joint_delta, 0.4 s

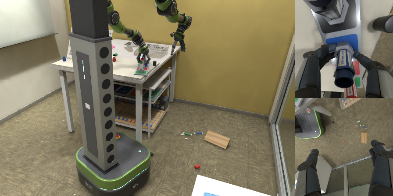R joints -11 41 36 8 -116 12, 603 -102 952, 0 0 -100, 100 0 0, 126, tips 0 -75 146, 12 74 147, -12 74 147. L joints 7 17 48 45 -62 83, 548 210 798, 0 0 -100, 36 -93 0, 35, tips 0 27 145, 12 -25 146, -12 -26 146. Torso joints 808. Base. Camera -867 -1128 1437, 66 60 -45, 68 -73 2

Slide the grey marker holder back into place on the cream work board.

R500501498500501500500 L551371675481544636485t500469487i500522492m500522493 B500500500
